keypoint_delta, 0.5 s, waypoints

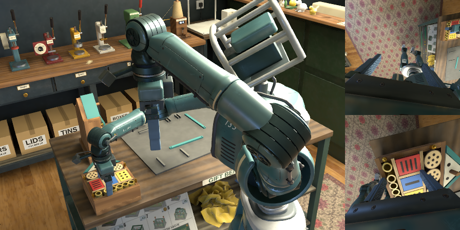R -290 846 1069, -6 99 11, -45 -12 88, 90. L -59 399 680, 0 100 0, -8 0 100, 110. Base. Camera 935, -2 48 88, 100 5 0

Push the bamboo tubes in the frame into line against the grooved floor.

R497501506
